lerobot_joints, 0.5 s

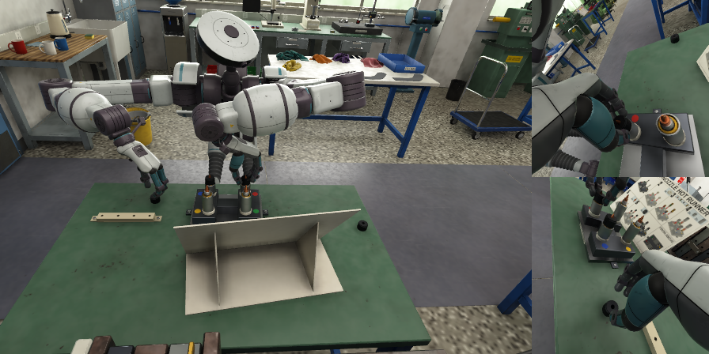R joints 128 80 -83 130 95 -59 0, 587 -260 65, 0 0 -100, 64 77 0, 39, tips 21 29 153, 34 88 155, 9 88 154. L joints 151 23 -104 106 122 -115 -159, 606 56 121, 0 0 -100, 51 -86 0, 25, tips 22 -36 153, 34 -81 154, 8 -81 154. Torso joints 249. Base. Camera 1422 32 717, -81 9 -58, 7 100 6
{"right_j1.pos": 128.0, "right_j2.pos": 80.4, "right_j3.pos": -82.9, "right_j4.pos": 130.4, "right_j5.pos": 94.8, "right_j6.pos": -58.7, "right_j7.pos": 0.3, "right_grip.pos": 33, "right_thumb_x.pos": 21.4, "right_thumb_y.pos": 28.6, "right_thumb_z.pos": 153.5, "right_index_x.pos": 33.5, "right_index_y.pos": 87.8, "right_index_z.pos": 154.5, "right_middle_x.pos": 8.6, "right_middle_y.pos": 87.9, "right_middle_z.pos": 154.2, "left_j1.pos": 150.7, "left_j2.pos": 23.1, "left_j3.pos": -103.9, "left_j4.pos": 105.9, "left_j5.pos": 122.1, "left_j6.pos": -115.3, "left_j7.pos": -159.1, "left_grip.pos": 21, "left_thumb_x.pos": 22.0, "left_thumb_y.pos": -35.7, "left_thumb_z.pos": 152.8, "left_index_x.pos": 34.3, "left_index_y.pos": -80.9, "left_index_z.pos": 154.3, "left_middle_x.pos": 8.5, "left_middle_y.pos": -81.0, "left_middle_z.pos": 154.3, "t1.pos": 248.8, "forward.pos": 0.0, "left.pos": 0.0, "turn_left.pos": 0.0}

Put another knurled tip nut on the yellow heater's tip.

{"right_j1.pos": 128.0, "right_j2.pos": 80.3, "right_j3.pos": -82.9, "right_j4.pos": 130.4, "right_j5.pos": 94.8, "right_j6.pos": -58.7, "right_j7.pos": 0.3, "right_grip.pos": 33, "right_thumb_x.pos": 21.5, "right_thumb_y.pos": 28.3, "right_thumb_z.pos": 153.5, "right_index_x.pos": 33.6, "right_index_y.pos": 88.2, "right_index_z.pos": 154.5, "right_middle_x.pos": 8.6, "right_middle_y.pos": 88.0, "right_middle_z.pos": 154.1, "left_j1.pos": 151.3, "left_j2.pos": 24.9, "left_j3.pos": -106.7, "left_j4.pos": 100.7, "left_j5.pos": 134.4, "left_j6.pos": -108.4, "left_j7.pos": -137.5, "left_grip.pos": 32, "left_thumb_x.pos": 21.9, "left_thumb_y.pos": -29.0, "left_thumb_z.pos": 152.8, "left_index_x.pos": 33.5, "left_index_y.pos": -88.7, "left_index_z.pos": 154.4, "left_middle_x.pos": 8.5, "left_middle_y.pos": -88.6, "left_middle_z.pos": 154.4, "t1.pos": 248.6, "forward.pos": -0.1, "left.pos": 0.1, "turn_left.pos": 0.0}
